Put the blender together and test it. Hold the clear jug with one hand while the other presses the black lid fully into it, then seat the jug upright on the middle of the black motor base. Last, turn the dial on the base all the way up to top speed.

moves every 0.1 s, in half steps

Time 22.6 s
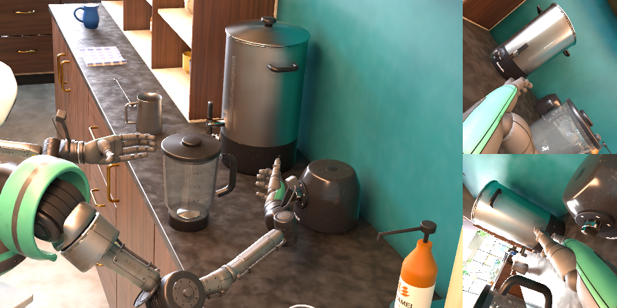C526 R524717671424489564562514577000t563597579i523583606m504591613r486588610l467578596e486731562 L452715692582493444444500417096t515536606i521371607m504370608r487370605l470376585e318708680

Rt502498501m500490496r501486494l502487495
Rl501495498
R497498503l501496498
R480494514
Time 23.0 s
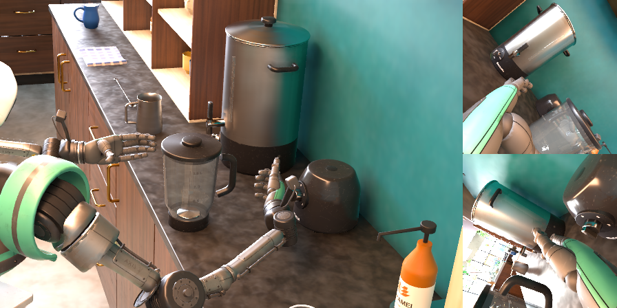C526 R524717672424489564562514577000t564596580i523580605m505584611r487579606l468569592e486731562 L452715691582493444444500417096t515536606i521371607m504370608r487370605l470376585e318708680

R460492528
R446490537500498500500
R442488542
R443488545
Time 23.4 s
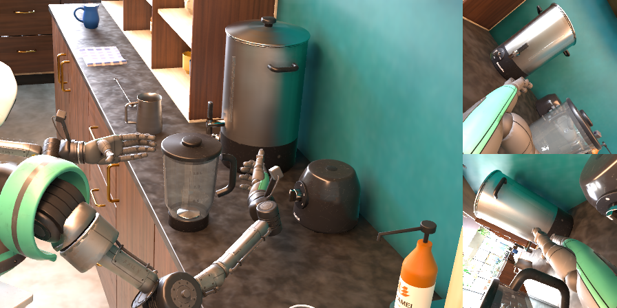C526 R513715679423489563562514578000t564596580i523580605m505584611r487579606l469569591e485732563 L452715692582493444444500417096t515536606i521371607m504370608r487370605l470376585e318708680

R444490541
R450492531
R455492517
R463494501
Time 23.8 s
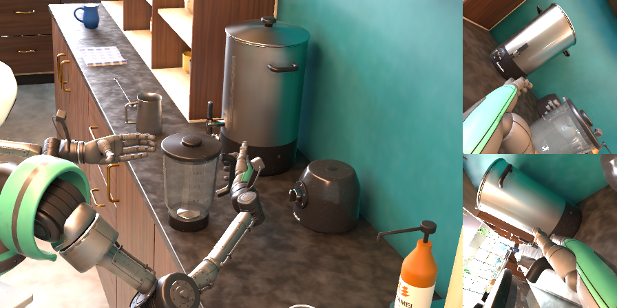C526 R503713685423489563562514578000t564596580i523580605m505584611r487579606l469569591e483734564 L452715692582493444444500417096t515536606i521371607m504370608r487370605l470376585e318708680

R471494491e500498477
R484496492e502496484
R489498496e501498492
Re499502497
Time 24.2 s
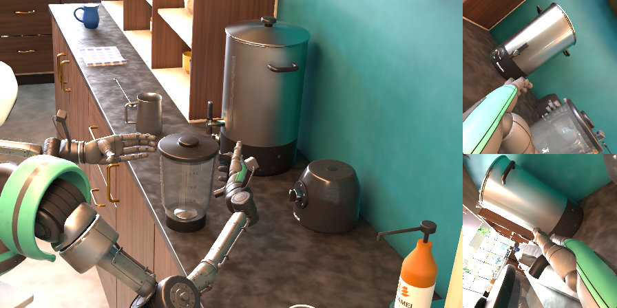C526 R501713684423489563562514578000t564596580i523580605m505584611r487579606l469569591e484734561 L452715691582493444444500417096t515536606i521371607m504370608r487370605l470376585e318708680

Ri499492497m500491496r500492496
Ri499487493m500485492r501486492
Ri499487493m500486492r501487492
Ri500489491m500488491r501488491 L498498499
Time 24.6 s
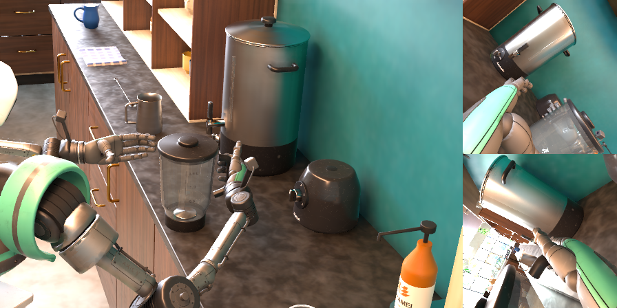C526 R501713684423489563561514578000t564596580i522567598m505570603r488565598l469569591e483734561 L452715692582493444444500417096t515536606i521371607m504370608r487370605l470376585e318708680

Ri500491491m500489490r500490490
Ri500492490m500490489r500491490
Ri500493490m501492489r500492489
Ri500494490m501494489r500494489
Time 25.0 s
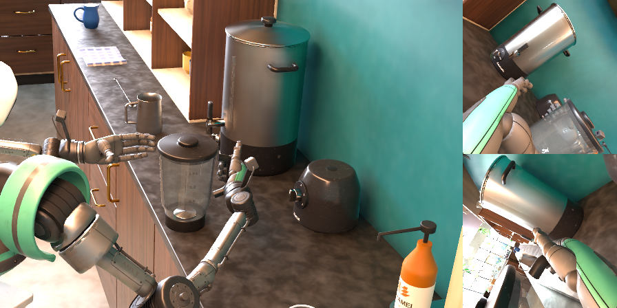C526 R501713684423489563561514578000t564596580i522557585m505558589r488554585l469569591e483734561 L452715692582493444444500417096t515536606i521371607m504370608r487370605l470376585e318708680

Ri500494490m500493488r500494489
Ri500494489m500493488r500494488
Ri500496493m500493488r500494488
Ri500500501m500497495r500498495l500495496
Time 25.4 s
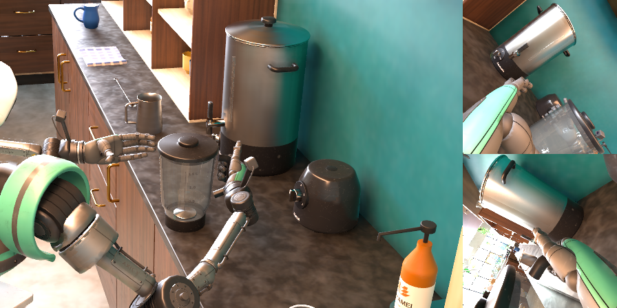C526 R501713684423489563561514578000t564596580i522551576m505550575r488547570l469569591e483734561 L452715692582493444444500417096t515536606i521371607m504370608r487370605l470376585e318708680

Ri500500499m500501500r500501500
Rm500500499r500500499l501495496
R498498499502500501500i500499498r500500499l501496498
Rt499500500i500499497m500500498r500500498l501496498
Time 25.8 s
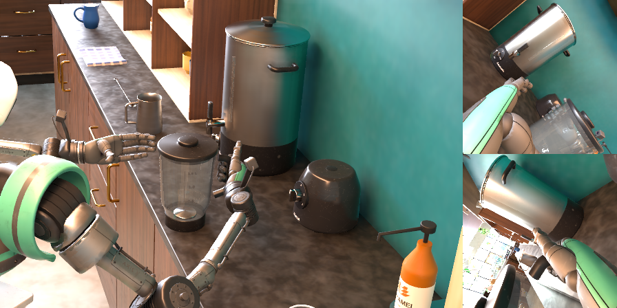C526 R501713684423489563561513578000t564596580i522551577m505549574r488547569l469562586e483734561 L452715692582493444444500417096t515536606i521371607m504370608r487370605l470376585e318708680

Ri500499497m500500497r500500498l500496497
Rl500496497
Ri500499496m500500496r500500497
Rt501500500m500500496r500500497
Rm500500496l501498499
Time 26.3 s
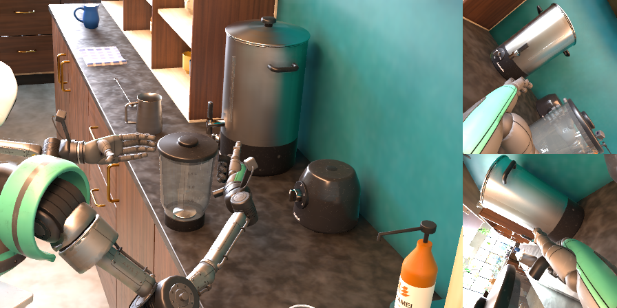C526 R500713684423489563562513578000t564596580i522550575m505549572r488546566l469558583e483734561 L452715692582493444444500417096t515536606i521371607m504370608r487370605l470376585e318708680

Ri500499496m500500496r500500497
Rm500500496
Rm500500496r500500497l500498499
R501496498m500500496r500500497
Ri500499496m500500496
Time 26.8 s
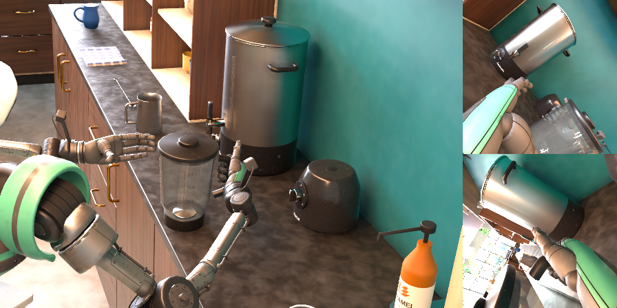C526 R501713684423489563562513578000t566595580i522549574m505548570r488545564l470557582e483734561 L452715692582493444444500417096t515536606i521371607m504370608r487370605l470376585e318708680

Rr500500497l500498499
R500496496m500500496
Rr500500497
Rl501499499
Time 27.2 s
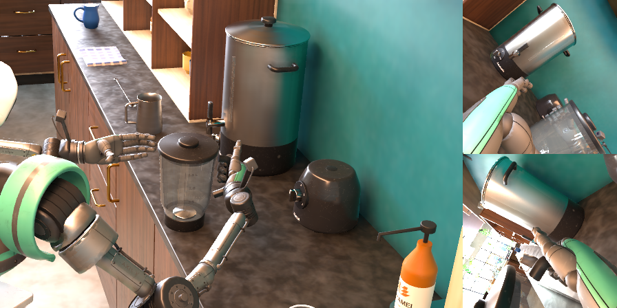C526 R501713684423488563562513578000t566595580i522549573m505547570r488545563l470556582e483734561 L452715692582493444444500417096t515536606i521371607m504370608r487370605l470376585e318708680

R503484499i500499496m500500496r500500497
R506460500l500499499
R515430499497504501500r500500497l500498499
R525408495497510501500i501500496m500501496
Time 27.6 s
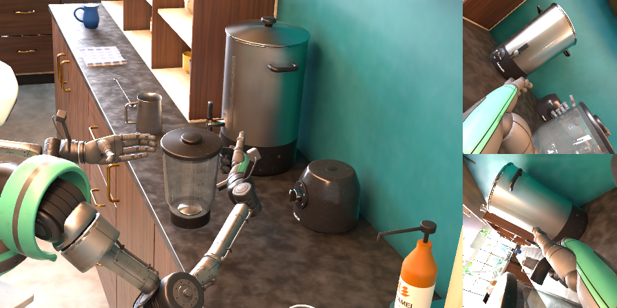C526 R503704684424489564563513577000t565596580i522546572m505545569r488543561l470556581e485732561 L452715692582493444444500417096t515536606i521371607m504370608r487370605l470376585e318708680

R538408489497520503500i501500496m500501496r500501497l500498499
R549428484497530503500m500501495r500501497e535440458
R554452480495538502500i500500495l500499499e534432444
R557462479495540502500r500501497e534412436
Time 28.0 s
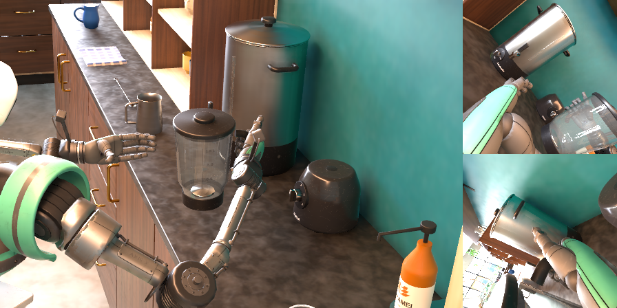C526 R513692681440489579578513561000t565596580i522545572m505544567r488542559l470555580e492721555 L452715692582493444444500417096t515536606i521371607m504370608r487370605l470376585e318708680

R548464479497536503500m500501495r500501497l500499499e534398444
R535472485499526504500i501501495l500499499e529400457
R525482490499518504500r500501497e520412469
R522484491497514503500m500502495l501499499e513432481
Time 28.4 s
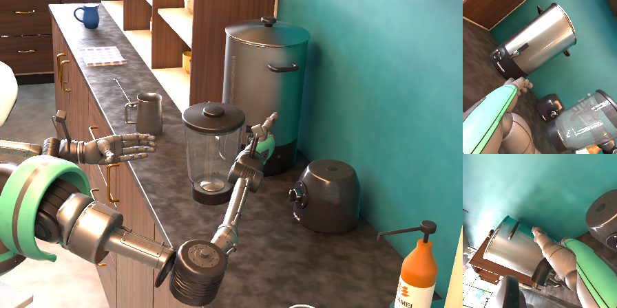C526 R521688680454489588587513547000t565596579i522544571m505543566r488542558l470555579e497704546 L452715692582493444444500417096t515536606i521371607m504370608r487370605l470376585e318708680

R519478490497514503500i500501495l501499499e503476491
R523478489498516506500r500501497e492534504
R537472486498528506500m501502495l500499499e480584518
R551462483499536504500i501501495e475594533
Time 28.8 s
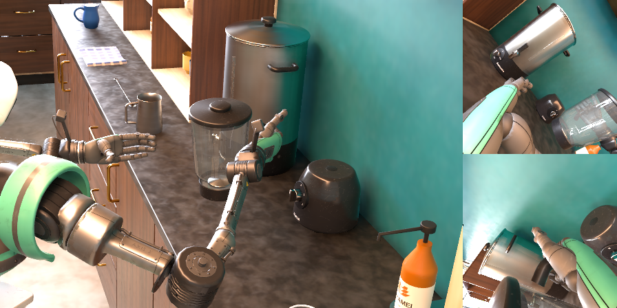C526 R527683677467489594593512534000t565596579i522543571m505542566r488541556l470555578e496708546 L452715692582493444444500417096t515536606i521371607m504370608r487370605l470376585e318708680

R557460479499542504500r500501497l500499499e475582544
R556458480498542506500i501501495m500502495l500499499e481560551
R554458482498542506500e487542553
R551458483498540506500r500501497l500499499e492528555
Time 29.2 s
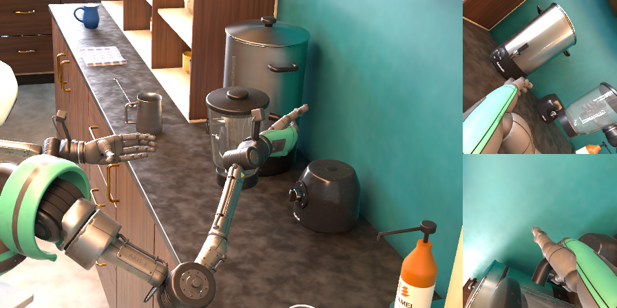C526 R540676674495489599599513507000t566596579i522543570m505541565r488541555l470555578e491721555 L452715692582493444444500417096t515536606i521371607m504370608r487370605l470376585e318708680

R551458485498540506500i500501494l500499499e496516556
R552460485499542504500e499506559
R554464488499542504500m501502495l500499499e499500559
R555470489498540506500r500501497l500499499e499496561
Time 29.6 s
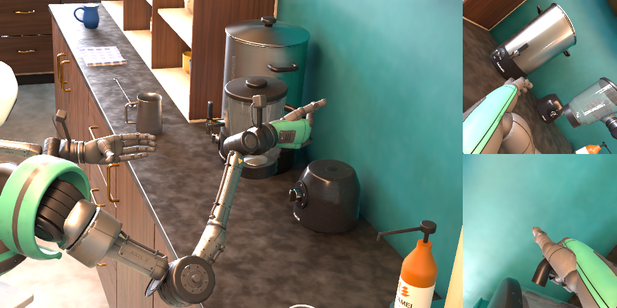C526 R553670670522489597597512479000t566596579i521542570m505541565r488541554l470554577e491724566 L452715692582493444444500417096t515536606i521371607m504370608r487370605l470376585e318708680

R557474491500540506500e499492561
R560482493500540504500m500502495l500499499e498488563
R564488494499542504500l500499499e497484565
R569492493498542506500e495480566
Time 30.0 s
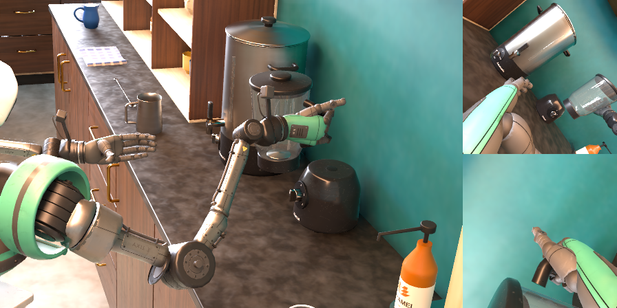C526 R567667668548489587587512453000t566596579i521542570m505540564r488540554l470554576e490722577 L452715692582493444444500417096t515536606i521371607m504370608r487370605l470376585e318708680

R570498496500540506500m500503495l500499499e496474567
R569500498500540504500e495468566
R565502498500538504500l500499499e493462566
R558500498500534504500l500499499e492456561
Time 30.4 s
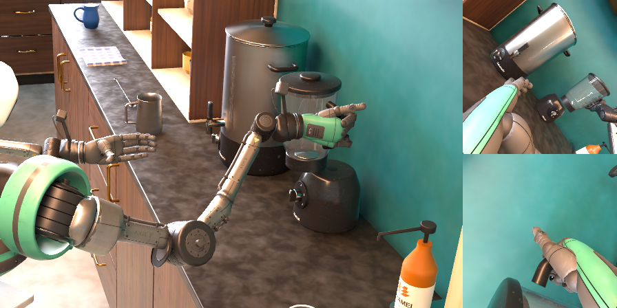C526 R583669666569490571572512432000t566596579i521542570m504540564r488540554l470553575e490716590 L452715692582493444444500417096t515536606i521371607m504370608r487370605l470376585e318708681

R543498499502528505500e492458550
R528496500502520505500l501499499
R511494500
Rl500499499
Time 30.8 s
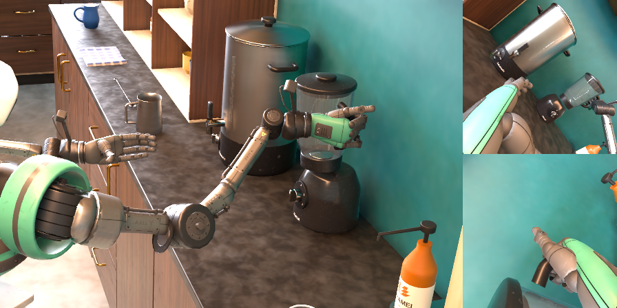C526 R589670666577490563564512424000t566596579i521542570m504540564r488540553l470553574e489710597 L452715692582493444444500417096t515536606i521371607m504370608r487370605l470376585e318708680

Rl500499499
Ri501502494
R498494499504500506500r500501497l500499499
R498494499
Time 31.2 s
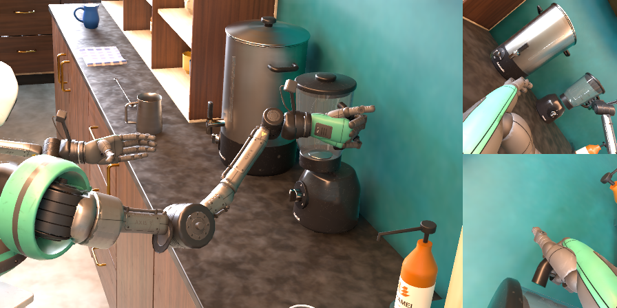C526 R589670666577490563564513424000t566596579i521542570m504540564r488540553l470553574e489710597 L452715692582493444444500417096t515536606i521371607m504370608r487370605l470376585e318708680

R501494498506502507500l500499499
R509500499506506507500
R522504499507510509500l501499499
R527508502507512509500i501502494m501503495l500499499
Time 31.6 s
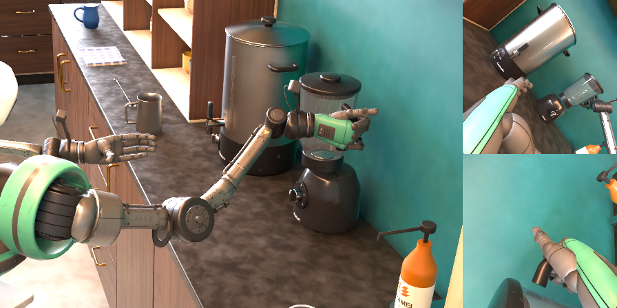C526 R592671666580490559560516422000t566596579i521541570m504540564r488540552l470553573e488708599 L452715692582493444444500417096t515536606i521371607m504370608r487370605l470376585e318708680

R527506502507514509500
R523506502505512508500l500499499
R515502501506510507500
Rl501499499
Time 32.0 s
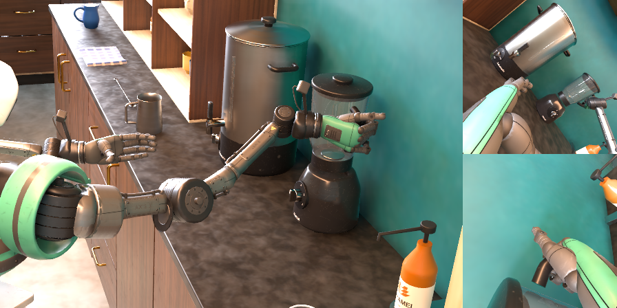C526 R597673666585490552553519418000t566596579i522541569m505540564r488540552l470552572e487700605 L452715692582493444444500417096t515536606i521371607m504370608r487370605l470376585e318708680

Rl500499499
hold
Rl500499499
hold
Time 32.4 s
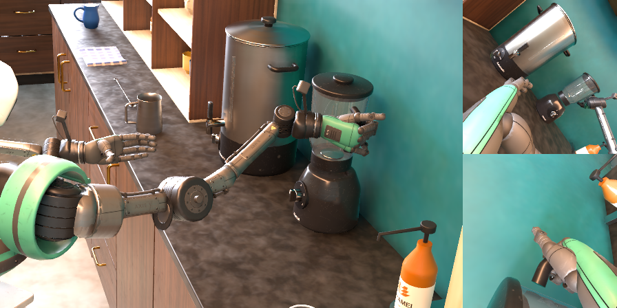C526 R597673666585491552553520418000t566596579i522541569m505540564r488540552l470552572e487699606 L452715692582493444444500417096t515536606i521371607m504370608r487370605l470376585e318708680

Rr500501498l501499499
hold
R495492496l501499499
Rr500501497
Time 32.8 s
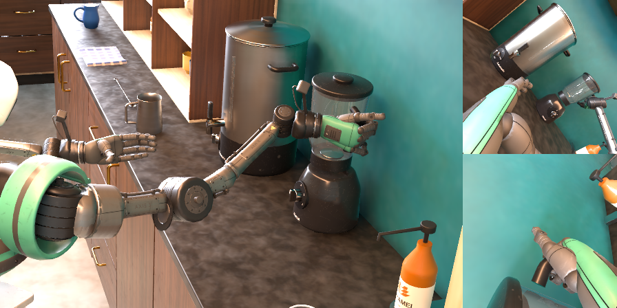C526 R597673666585491552553520418000t566596579i522541569m505540564r488540552l470551571e487699606 L452715692582493444444500417096t515536606i521371607m504370608r487370605l470376585e318708680

Rl500499499
hold
R498494499l500499499
Rl500499499
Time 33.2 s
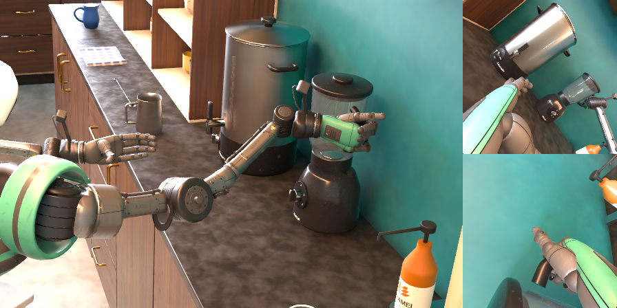C526 R597673666585491552553520417000t566596579i522541569m505540564r488540551l470551570e487699606 L452715692582493444444500417096t515536606i521371607m504370608r487370605l470376585e318708680

R499498497
R503504497501500503500l500499499
R504512495499500502500
R501514496l500499499
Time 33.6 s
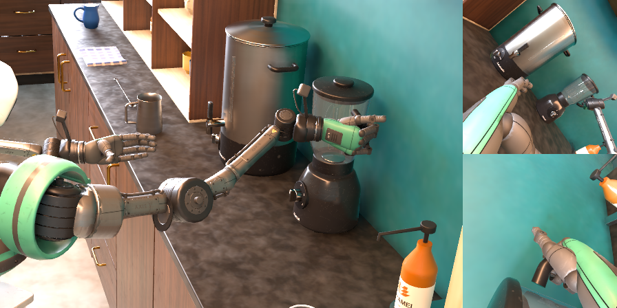C526 R598676666585491552553518417000t566596579i522541569m505540564r488540551l470550570e487699605 L452715692582493444444500417096t515536606i521371607m504370608r487370605l470376585e318708680

R499508497
R496500499l500499499
Rl500499499
hold
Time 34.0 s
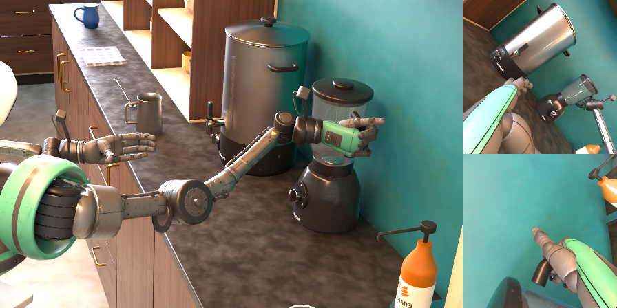C526 R597676666585491552553518417000t566596579i522541569m505540564r488540551l470550569e487701605 L452715692582493444444500417096t515536606i521371607m504370608r487370605l470376585e318708680

R500498500503500503500l500499499
hold
Rl500499499
R498500499499500497500i501501496m500502496r500501499l500500499
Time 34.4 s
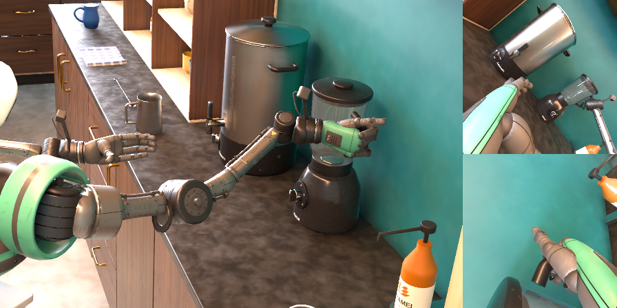C526 R597676666585491553553518417000t566596579i522541569m505540564r488540551l470550568e487700605 L452715692582493444444500417096t515536606i521371607m504370608r487370605l470376585e318708680

Ri500505510m500504513r500499516l500501506
Ri500521526m500523538r500512540l500508517
Ri501534531m500538544r499535551l498517521
Rt499500500i501531524m500536532r498539539l498517516
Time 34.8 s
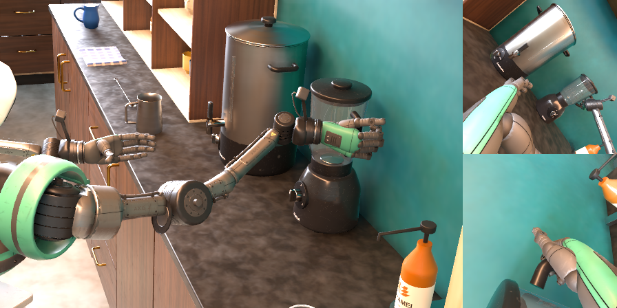C526 R597676666584490553554517417000t565596580i522565598m505565605r488557597l469560587e487701605 L452715692582493444444500417096t515536606i521371607m504370608r487370605l470376585e318708680

Ri501518510r498530517l499511507
Ri501510504m500513503r499513504l499505502
hold
R497498497i500504501
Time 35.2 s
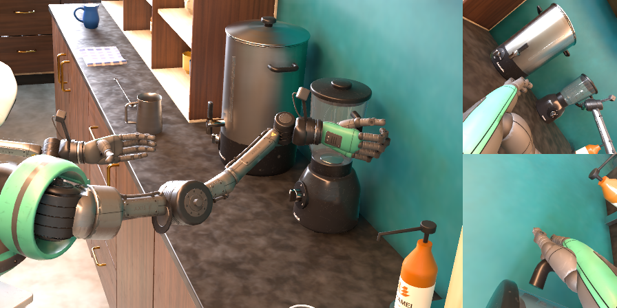C526 R597676666584490553554517417000t564596580i523579605m505583611r486578606l468568591e487701605 L452715692582493444444500417096t515536606i521371607m504370608r487370605l470376585e318708680

R490496486
R478496473
R459498461
R439500456
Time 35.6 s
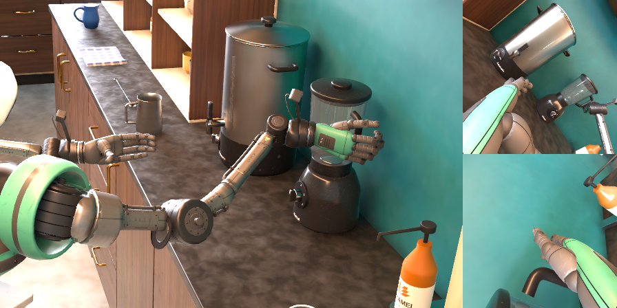C526 R591676660584490553554517417000t564596580i523580605m505584611r486578606l468568591e488709599 L452715692582493444444500417096t515536606i521371607m504370608r487370605l470376585e318708680

R424506446
R415518441e496574424
R423534437
R438544443
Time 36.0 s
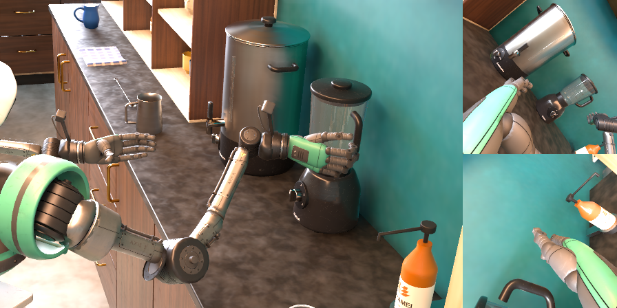C526 R576680649584490553554517417000t564596580i523580605m505584611r486578606l468568591e487724585 L452715692582493444444500417096t515536606i521371607m504370608r487370605l470376585e318708680

R455542455
R471530470
R486514486
R496504494
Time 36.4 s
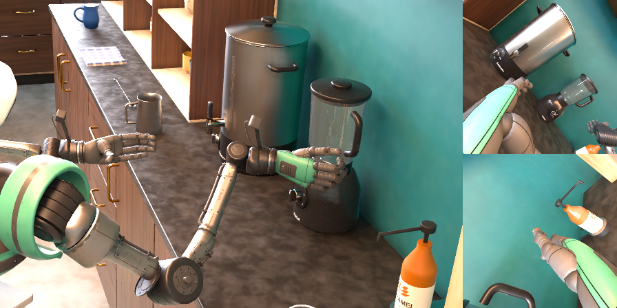C526 R570686644584490553554517417000t564596580i523580605m505584611r486578606l468568591e485731576 L452715692582493444444500417096t515536606i521371607m504370608r487370605l470376585e318708680

hold
R500500500501500503500
R500500500
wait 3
R500500500
